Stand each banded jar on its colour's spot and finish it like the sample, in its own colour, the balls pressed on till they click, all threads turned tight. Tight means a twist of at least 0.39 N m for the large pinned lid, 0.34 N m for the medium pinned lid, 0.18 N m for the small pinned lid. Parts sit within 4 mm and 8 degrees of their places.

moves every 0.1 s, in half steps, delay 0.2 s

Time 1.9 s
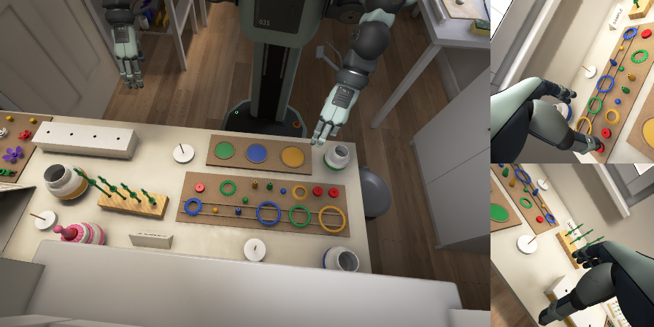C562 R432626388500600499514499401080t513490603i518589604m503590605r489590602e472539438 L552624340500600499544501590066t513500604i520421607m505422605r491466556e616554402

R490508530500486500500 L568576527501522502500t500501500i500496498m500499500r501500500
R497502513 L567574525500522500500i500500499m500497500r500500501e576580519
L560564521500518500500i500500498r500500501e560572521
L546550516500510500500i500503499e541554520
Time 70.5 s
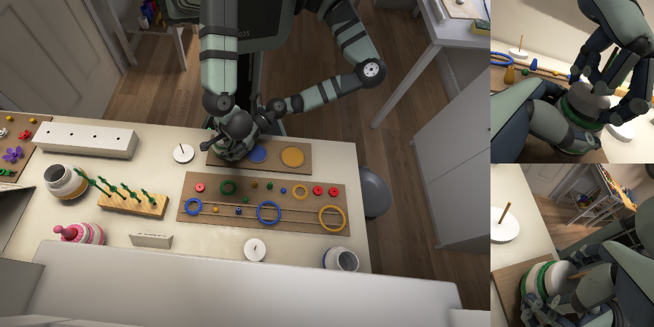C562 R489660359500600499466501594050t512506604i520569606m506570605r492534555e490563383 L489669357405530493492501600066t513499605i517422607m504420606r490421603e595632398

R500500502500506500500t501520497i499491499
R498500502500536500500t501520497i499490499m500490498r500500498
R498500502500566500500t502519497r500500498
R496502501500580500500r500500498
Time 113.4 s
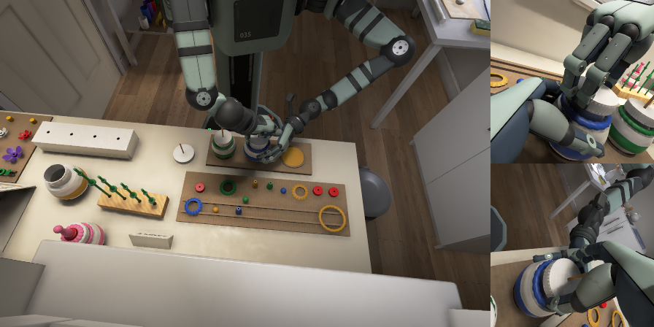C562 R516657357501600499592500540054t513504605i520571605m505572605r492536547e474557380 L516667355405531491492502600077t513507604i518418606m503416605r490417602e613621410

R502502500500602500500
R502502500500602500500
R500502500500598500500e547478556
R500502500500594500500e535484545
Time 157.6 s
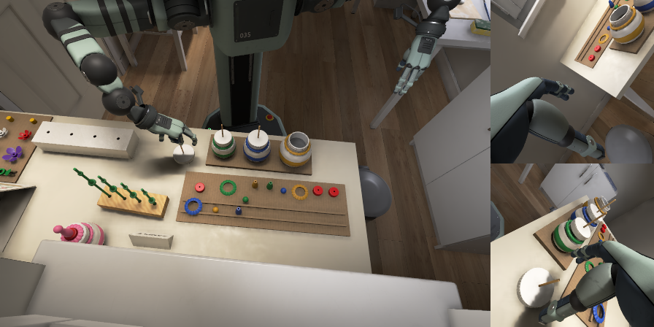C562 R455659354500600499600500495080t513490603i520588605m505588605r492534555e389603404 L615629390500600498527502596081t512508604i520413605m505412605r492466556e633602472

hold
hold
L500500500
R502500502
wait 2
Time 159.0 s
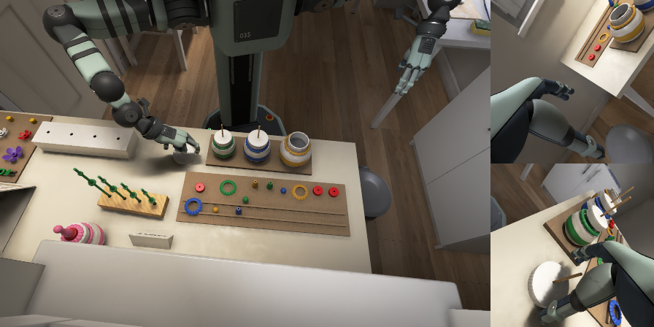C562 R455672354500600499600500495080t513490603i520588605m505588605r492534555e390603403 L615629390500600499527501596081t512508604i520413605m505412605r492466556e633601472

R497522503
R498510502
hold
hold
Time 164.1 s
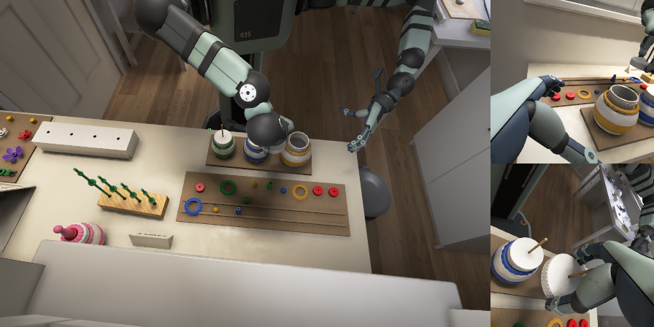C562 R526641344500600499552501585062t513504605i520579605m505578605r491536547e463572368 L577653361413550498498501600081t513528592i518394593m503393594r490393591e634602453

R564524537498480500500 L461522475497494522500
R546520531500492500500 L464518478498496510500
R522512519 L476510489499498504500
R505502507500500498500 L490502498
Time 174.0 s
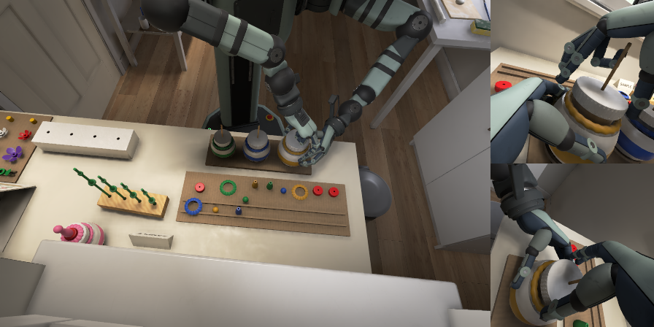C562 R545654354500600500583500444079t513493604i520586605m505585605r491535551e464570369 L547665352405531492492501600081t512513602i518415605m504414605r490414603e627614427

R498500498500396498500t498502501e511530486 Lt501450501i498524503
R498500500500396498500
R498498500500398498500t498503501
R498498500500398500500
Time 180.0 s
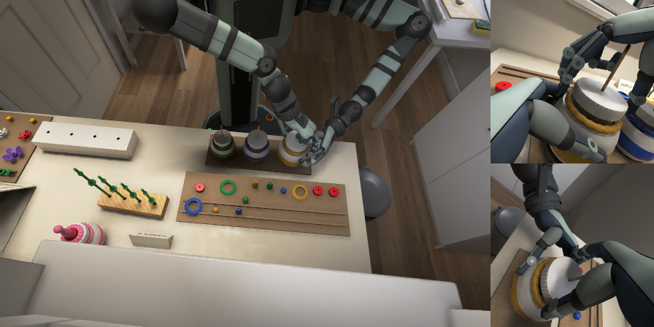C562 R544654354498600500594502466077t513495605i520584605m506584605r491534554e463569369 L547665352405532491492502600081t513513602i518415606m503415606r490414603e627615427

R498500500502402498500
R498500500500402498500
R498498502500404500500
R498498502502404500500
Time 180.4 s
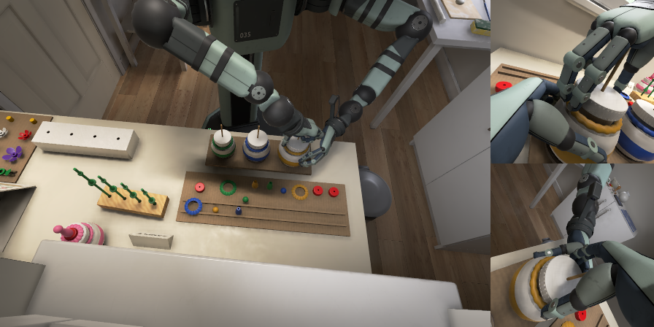C562 R544654353499600500592501538077t513495605i520584605m506584605r491534555e462575366 L547665352405532491492502600081t513513602i518415606m503415606r490414603e627615427

R498498502502410500500
R497498503500444500500
R497498503500482502500
hold
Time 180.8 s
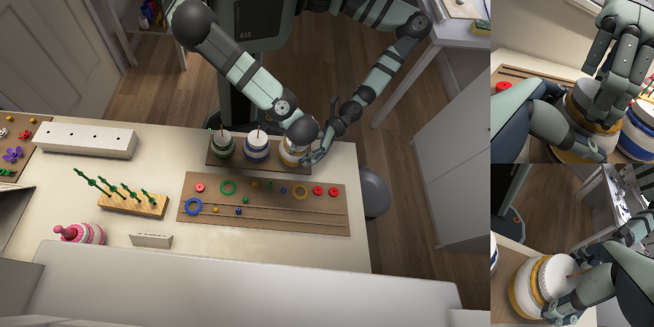C562 R545654353500600500548500588077t513495605i520584605m506584605r491534555e478578368 L547665352405531491492502600081t513513602i518415606m503415606r490414603e627615427

hold
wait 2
R498500502
R498502502
hold
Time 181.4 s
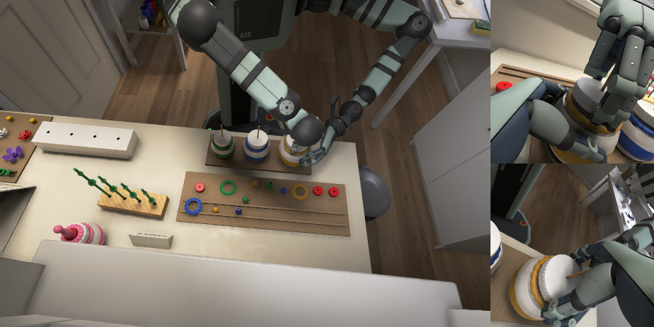C562 R544654353499600500545501589077t513495605i520584605m506584605r491534555e481578368 L547665352405531491491502600081t513513602i518415606m503415606r490414603e627615427

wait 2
R498498502
R496496501t500501500i500498500m500498500
Rt500505500i500494500m500494500 Lt499450500i498520503m501514500r501507501
hold
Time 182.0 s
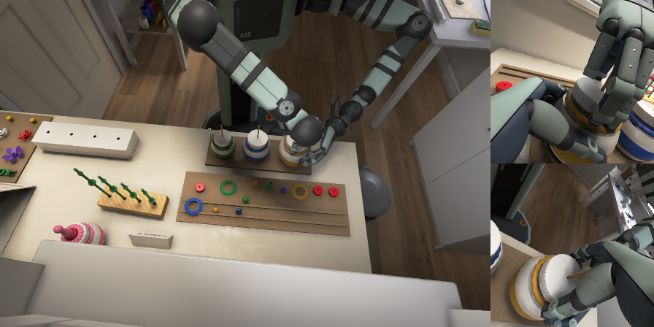C562 R544654353499600500545501589077t513495605i520584605m506584605r491534555e481578368 L547665352405531491491502600081t513513602i518415606m503415606r490414603e627615427

Rt500504500i500495500m500494500
Rt500504500i500495500m500495500
Rt500504500i500499500m500495500
Ri500498500m500498500
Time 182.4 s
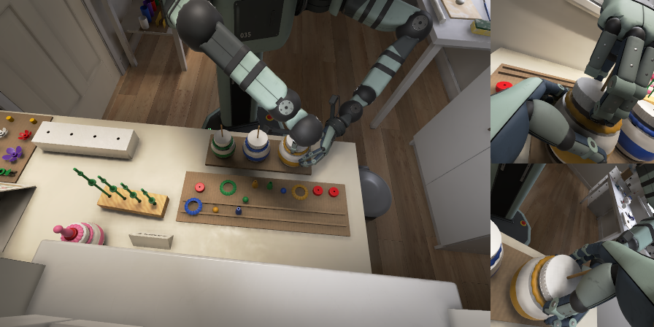C562 R544654353499600500545501589066t513500605i520578605m505578605r491534555e481578368 L547665352405532491492502600081t513513602i517416606m504415606r490414603e627615427

Rt500511501i500494501m500495500r500500498
R498498502t501518501i499490501m500492500
Rt501519500m500491499r500500497
R498498502500506500500t501519499i499489500m500490499
R498500502500538500500r500500498
R500500502498574498500r500500498
R498500502498590500500i499490500r500500498
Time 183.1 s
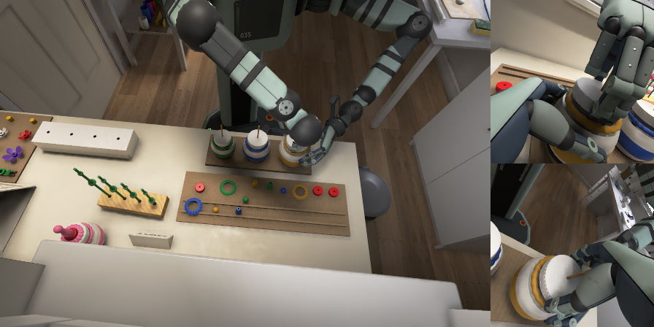C562 R544654353499600500547501588062t512502605i520577606m505577605r491534552e480578368 L547665352405532491492502600081t513513602i517416606m504415606r490414603e627615427

R498500502500592500500e426496490
R500500502498592500500i499491500r500501498
R498500502498592500500
R500500502498592500500t504520500r500501498
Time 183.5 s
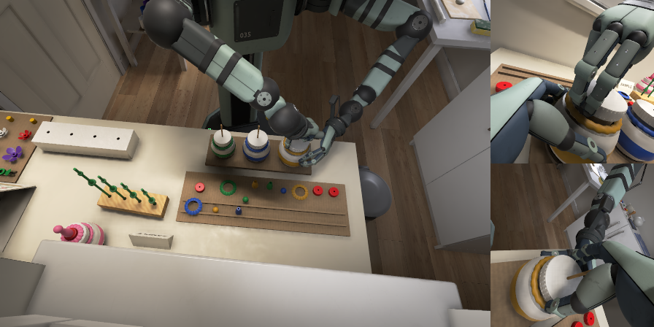C562 R544654353499600500590501544062t512501604i520576605m506576605r491534550e464575366 L547665352405532492492502600081t512513602i517416606m504415606r490414603e627614427

R500500502498588500500
R500500502500564500500
R500500502500542500500r500501499
R500500502500532502500e518496504 L498502500
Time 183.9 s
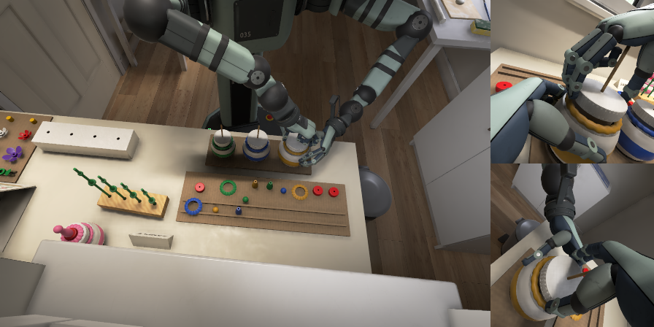C562 R544654353499600500597501476062t512501604i520576605m506576605r491535548e459572367 L547665352405532492492502600081t512513602i517416606m504415606r490414603e627614427

R500500502500530502500
R500500502500530500500
R500500502498530500500t507520500
R500500502500530502500
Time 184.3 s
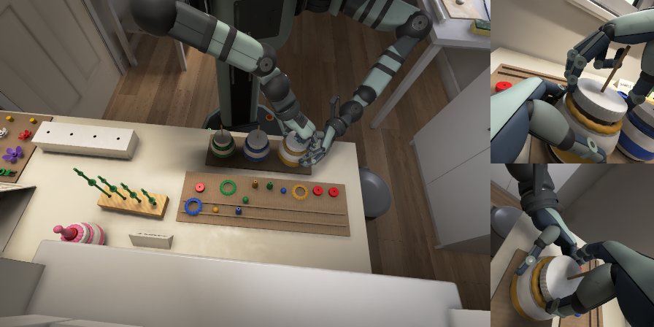C562 R544654353499600500587501450062t510501604i520576605m506576605r491536547e462570369 L547665352405531492492502600081t512513602i517416606m504415606r490414603e627615427

R500500502500530502500
R500500500500524500500t510520500i497491500m498491499
R498500500500516500500t512520500
R498500500500512500500
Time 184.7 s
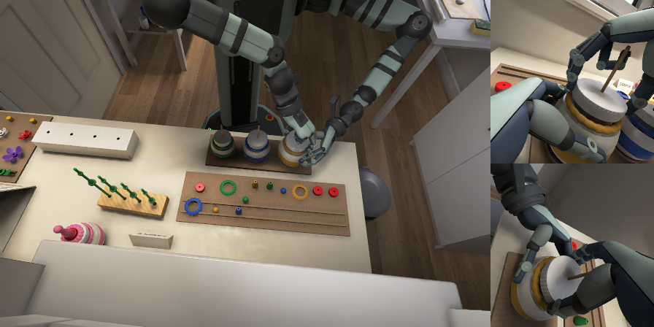C562 R544654354499600500574500433062t508501604i521575605m506576605r491536547e468568371 L547665352405531493493502600081t512513602i517416606m504415606r490414603e627614427

R498500500500512500500t514520500
R498498502500500500500 L498498502500500500500t501450500i499518502m500514500r501508501
Rt515521500
R498500500 L498500500
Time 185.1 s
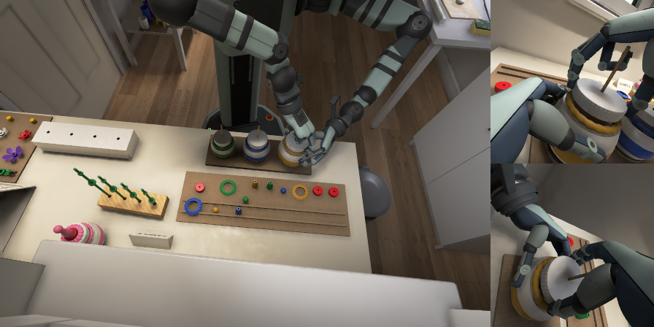C562 R544654353500600500568500427062t508501604i520575605m506576605r491536547e470567371 L547665352405531493493501600081t512513602i517416606m504415606r490414603e627614427

hold
L498500502
Rt508520499
R498500502500506500500
R498500502500510500500 Lt503450500m500514500
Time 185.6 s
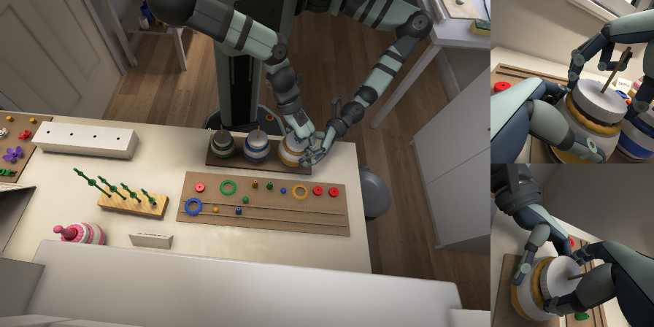C562 R544654354499600500570500429062t514501605i520575605m505576605r491536547e469567371 L547665352405531494494501600081t511513602i518416606m504415606r490415603e627614427

R498498500500510500500
R498498500
hold
hold
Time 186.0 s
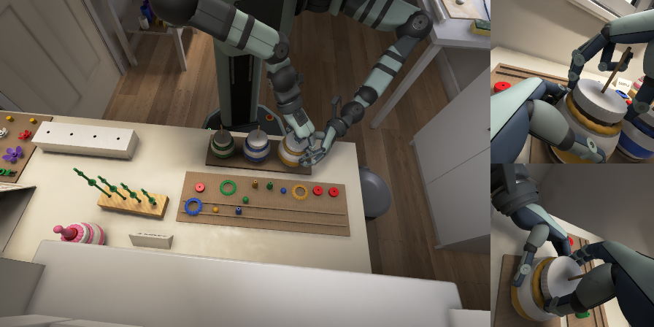C562 R544654354499600500568500426062t514501605i520575605m505576605r491536547e470567372 L547665352405531494494501600081t512513602i518416606m504415606r490415603e627614427

Rt504512500i499495500m499494500 Lt502470504i499511502m500508500r500505501
Rt501502500i500499500m500499500 Lt500495501i500502500m500501500r500501500
Rt500499500i500501500m500501500 Lt500501500i500499500m500499500r500499500
hold
Rt501500500i499501500m500501500 Lt500500499i500499499m500499500r500499500
Ri500502500m500502500 Lt500500499i500498499m500499500r500499500
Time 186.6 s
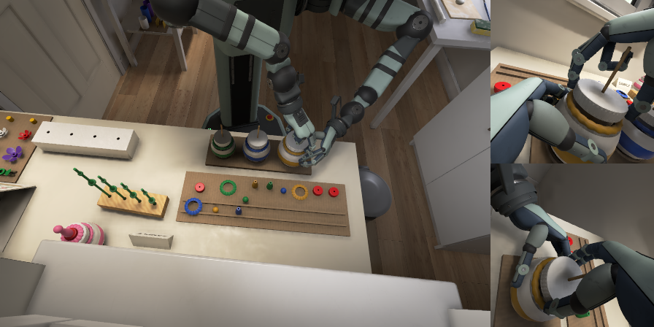C562 R544654353499600500567500426064t512499604i520576605m505577605r491536547e471567372 L547665351405531494494501600081t512514602i518415606m504414606r490414603e627614427

Rt501497500i500504500m500504500 Lt500503498i500495498m500496499r500496499
Rt501494500i500508500m500507500r500499503 Lt499506496i499488493m500490495r500490495
Rt500494499r500498505 Lt501509495i499482490m500488493r500488494
Rt500498500r500498506 Lt501504497i500487492
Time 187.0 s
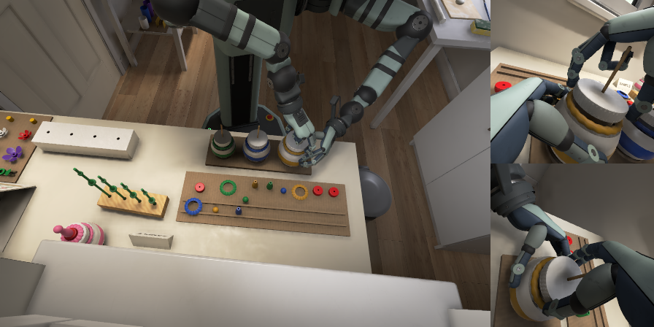C562 R544654353499600500567500425068t513498604i520578605m505579605r491536547e471567372 L547665351405531493493501600081t512516600i518414605m504412606r490412603e627614427

Rr500499505 Lt501501499i500494496m500495497r500494497
Rt499501501 Lt500498501r500497498
Rr500500502 Li500501501
hold
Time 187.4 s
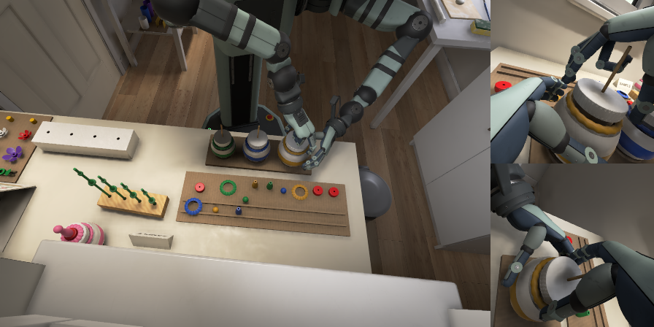C562 R544654353499600500566500425079t513493604i520585605m505584605r491534553e471567372 L547665352405531493493501600081t513523596i518399597m504401599r490401597e627614427

Rt500501500
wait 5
L496498501
hold
hold
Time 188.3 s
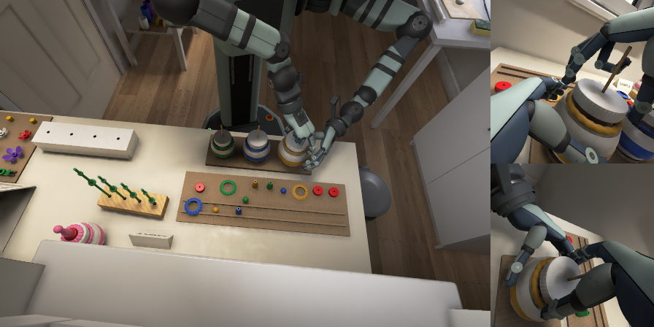C562 R544654353499600500566500425078t513494604i520585605m505585605r491534555e471567372 L547665351405531493493501600081t512521597i518400598m504400599r490399596e627614427

hold
R498468502 L530488505
R498434502 L562478506
R495412503 L582470510
R484410498t500502500i500498500m500498500 L587466513500502498500
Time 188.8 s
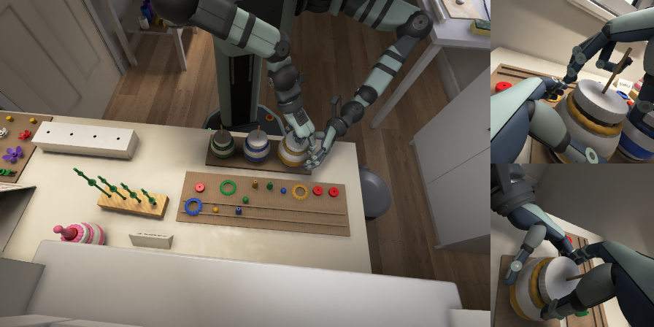C562 R544652353499600500566501425078t513494604i520585605m505585605r491534555e470565373 L550664352405531493493501600081t512521597i518400598m504400599r490399596e627614428

R452436483500498500500t500506500i500494500m500494500 L574466518501504486500
R421472468t500509500i500491500m500491500e413502495 L554468524500508471500
R406504463500496498500t500511500i500490500m500489500 L541468528501510466500
R403524464t500511500i500490500m500489500 L541468529502510464500
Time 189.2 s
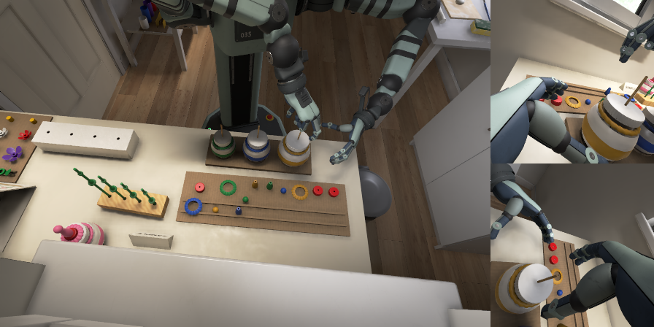C562 R540634352499600500567500426073t513496604i520582605m505583605r491534555e461557378 L568657355407535494494501600081t512521597i518400598m504400599r490399595e632607440

R411536468500496500500t500502500i500499500m500499500 L542468532500510463500
R415544469498496500500t500507500i500497500m500497500 L544468534498510463500
R417550469498496500500t500501500 L542468534500510465500
R417554469500496500500t500504500i500495500m500495500 L540470531500510465500
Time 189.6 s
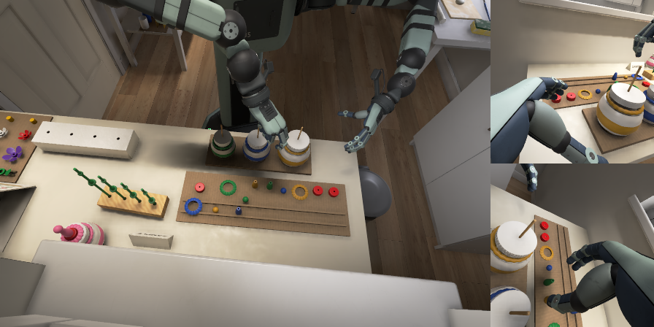C562 R519638343500600500569500428051t513508605i520571605m505571605r491534555e440562376 L578651361420559500501502600081t512521597i518400598m504400599r490399595e634599451

R417556469500496500500t500501500i500499500m500499500e428556500 L538470531498510463500
R417554469t500508499i500496500m500497500r500500499e431558505 L538470533498510463500e499494522
R417554469498496500500t500501500i500499500m500499500r501500500 L540468533496510462500
R419552470t500503500i500497500m500498500 L540470533496510464500
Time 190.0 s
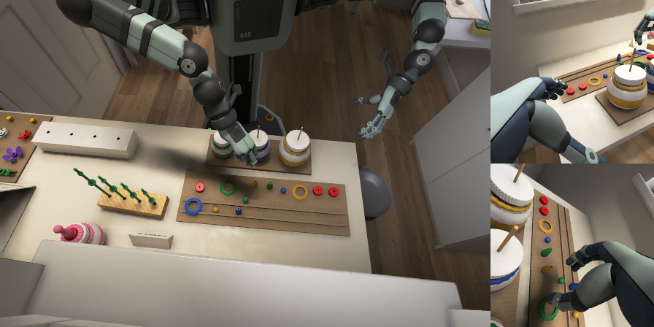C562 R501650336500600499571499430046t513510605i520569605m505569605r491534555e424573376 L589645368439579504509502600081t512521597i518400598m504400599r490399595e634596460

R417546469500496500500t500498500i500499500r500500501 L540470533496510464500
R417540469500496500500 L539470535496510464500
R430528474 L539470535494510464500
R447514480 L539470535494510464500
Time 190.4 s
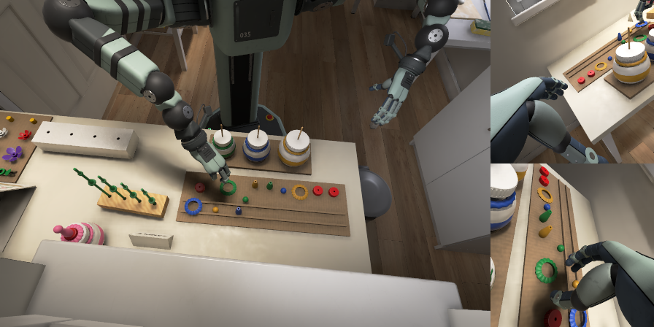C562 R483662329500600499573499432040t513514604i520567605m505567605r492534555e411584380 L599639376463593504516502599081t512521597i518400598m504400599r490399595e634596465

R472504490 L539472535493510466500
R490500498 L539472535493508468500
L538474533495506476500
L533478528499504487500
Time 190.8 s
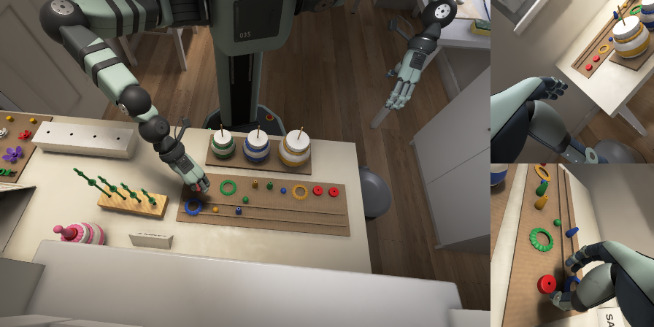C562 R471666324500600499574499432042t513512604i520567605m505567605r491534556e405588383 L608633383489599501524502597081t512521597i518400598m504400599r490399595e633598469

L519486516
hold
hold
hold
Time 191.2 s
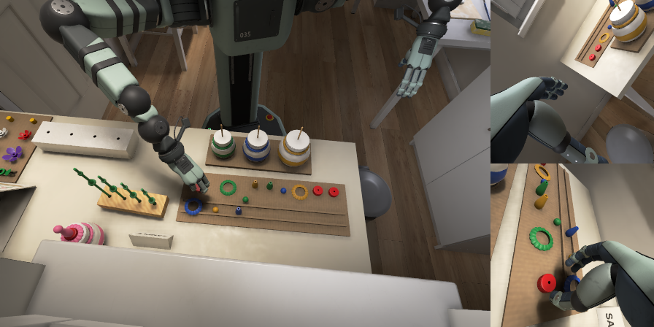C562 R471666324500600499574499432042t513512604i520567605m505567605r491534556e405588383 L615629389500600499527501596081t512521597i518400598m504400599r490399595e633600471

hold
hold
R500498502
hold
R500498502
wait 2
R502516502
R502534502
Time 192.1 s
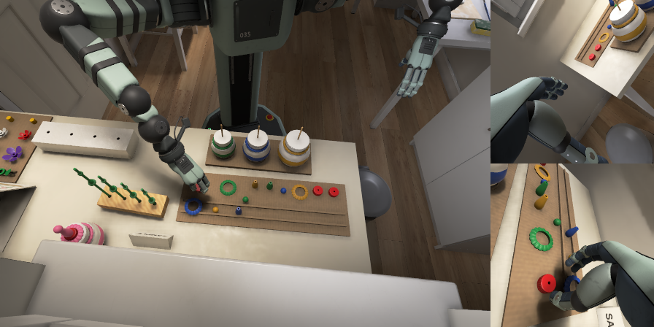C562 R471666324500600499574499432042t513512604i520567605m505567605r491534556e405588383 L615629389500600499527501596081t512521597i518400598m504400599r490399595e633600471

R500540502
R500536500
R500528502
R498520502
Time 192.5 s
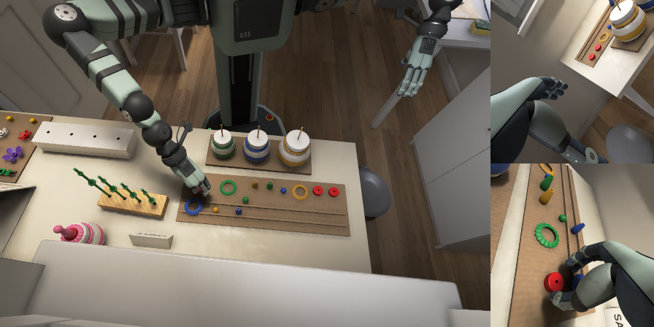C562 R472672324500600499574499432042t513512604i520567605m505567605r491534556e406590382 L615629389500600499527501596081t512521597i518400598m504400599r490399595e633600471

hold
R500502502
hold
Rt500503500i500496500m500497500
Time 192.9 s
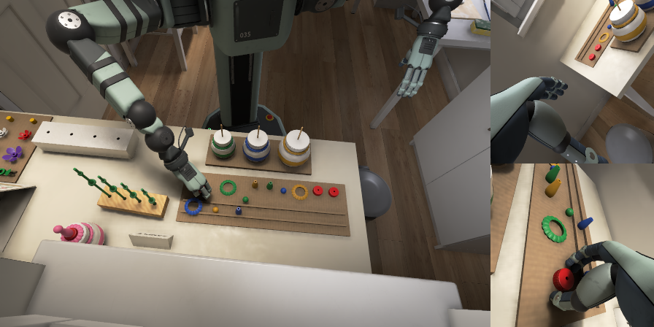C562 R471677324500600499574499432042t513512604i520567605m505567605r491534556e407592380 L615629389500600499527501596081t512521597i518400598m504400599r490399595e633600471

Rt500505500i500495500m500495500
Ri500495500
Rt500504500i500495500m500495500
Rt500504500i500495500m500495500
Ri500495500m500495500
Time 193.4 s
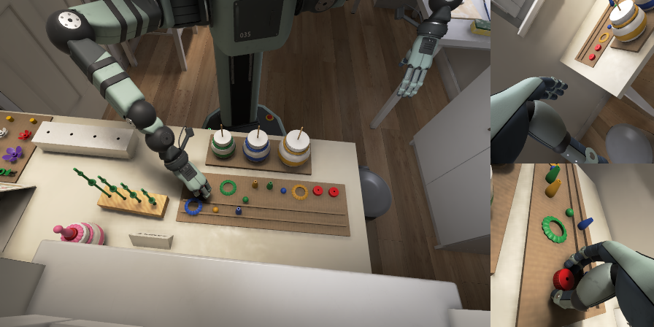C562 R472677324500600499574499432034t513516604i520562605m505563605r491534556e407592380 L615629389500600499527501596081t512521597i518400598m504400599r490399595e633600471

Rt500504500i500495500m500495500
Rt500504500i500495500m500495500
Rt500499500i500499500m500495500
Rt500503499i500498499m500499499
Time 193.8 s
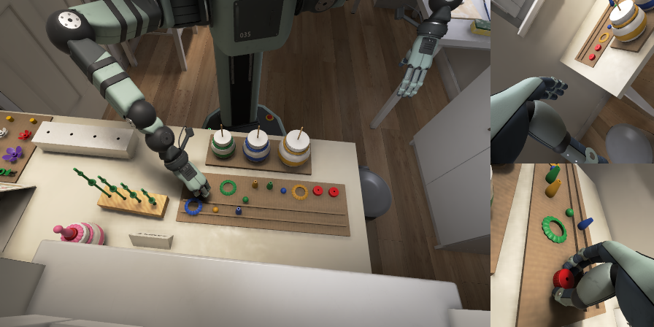C562 R472677324500600499574499432025t513518604i520556606m505557605r491534556e407592380 L615629389500600499527501596081t512521597i518400598m504400599r490399595e633600471

Rt500510498i499496498m500498498r500500498
Rt501515497i499494498m500497498
Rr500500497
Ri499494499m500495499
Ri499493498r500500498
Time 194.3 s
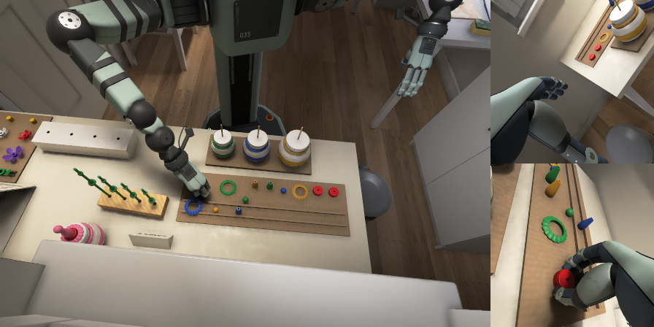C562 R472677324500600499574499432023t513520604i520555605m505556605r491534554e407592380 L615629389500600499527501596081t512521597i518400598m504400599r490399595e633600471

Rm500494498r500500498
Rr500500498
R499484504498498500500t501513497r500500498
R502458509498496500500r500500498e489492514
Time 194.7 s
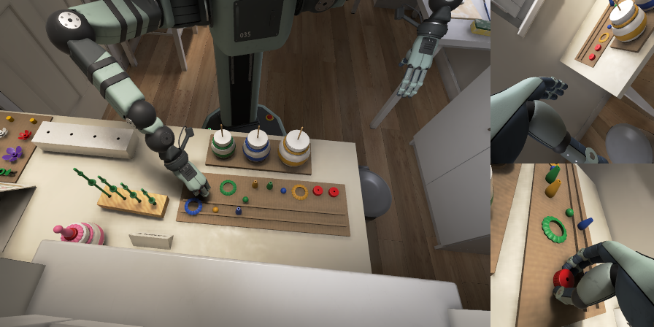C562 R472677324500600499574499432023t513520604i520555605m505556605r491534551e407592380 L615629389500600499527501596081t512521597i518400598m504400599r490399595e633600471

R505444515500488500500r500501498
R510442521500476500500 L499498504
R511444525500470500500
R512446527500466500500r500501498
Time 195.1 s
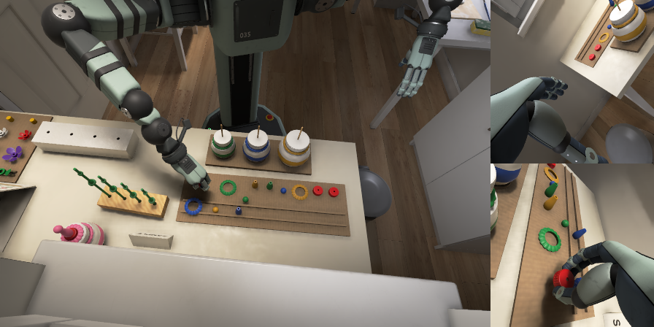C562 R473668326501600498578498438023t513520604i520555605m506556605r491534549e405590383 L615629389500600499527501596081t512521597i518400598m504400599r490399595e633600471

R514448530500466500500
R515450532500466500500
R515452534500466500500
R517454536500466500500
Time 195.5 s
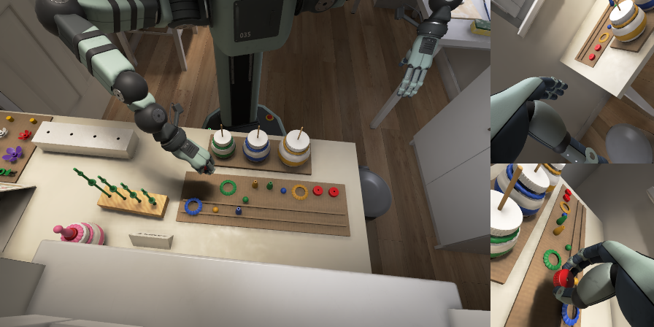C562 R476656332501600498591498460023t513520604i520555605m506556605r491535547e404586386 L615629389500600499527501596081t512521597i518400598m504400599r490399595e633600471

R518456539500466500500
R518456541500466500500
R517460543500466500500
R519464543500466500500
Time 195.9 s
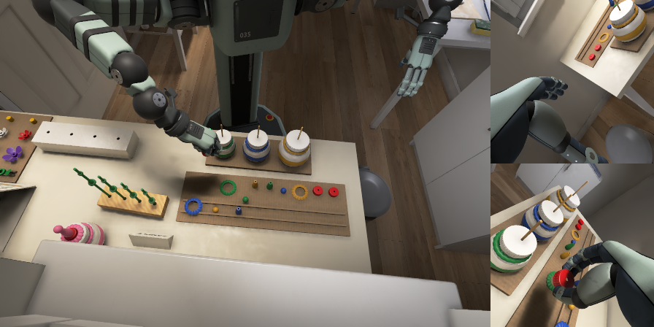C562 R479646340501600498599499485023t513520604i520555605m506556605r491535547e404581388 L615629389500600499527501596081t512521597i518400598m504400599r490399595e633600471

R523466546500466500500
R522470548500466500500
R522478548500472500500e511488496
R521486546500482500500e505496497
